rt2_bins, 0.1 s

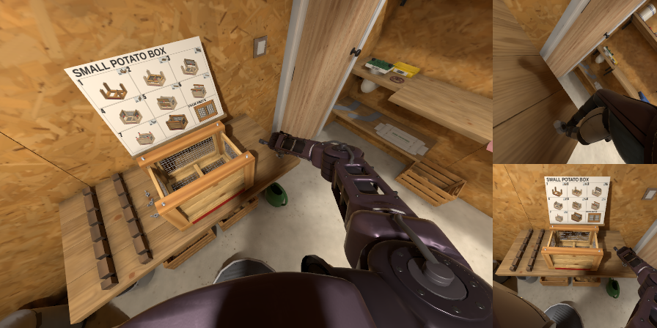R 590 -294 57, -6 -5 -100, 65 -76 0, 0, tips 10 32 104, 14 42 105, 5 37 55, -8 33 50, -18 33 45. Base. Head -11 54. Camera 123 -17 701, 57 -11 -81, -20 -98 0

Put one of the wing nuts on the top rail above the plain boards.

0 128 128 128 128 128 128 255 128 128 128 128 128 128 128 128 127 128 128 128 128 128 128 128 128 128 128 128
